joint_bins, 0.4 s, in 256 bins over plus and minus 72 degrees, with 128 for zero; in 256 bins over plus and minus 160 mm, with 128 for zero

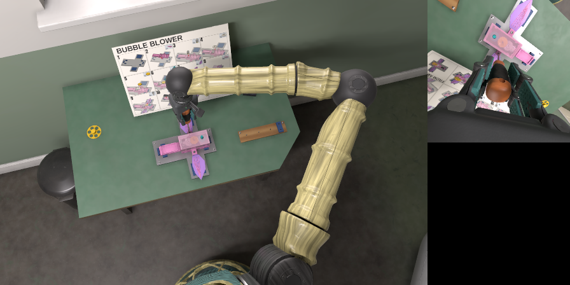R joints 117 64 64 116 99 83 -123, 648 -333 944, 0 0 -100, 13 99 0, 30. Torso joints 579. Base. Camera 155 -78 2141, 28 -21 -94, -61 -79 0

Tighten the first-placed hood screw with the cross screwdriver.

132 127 123 128 129 126 202 46 128 128 128 128
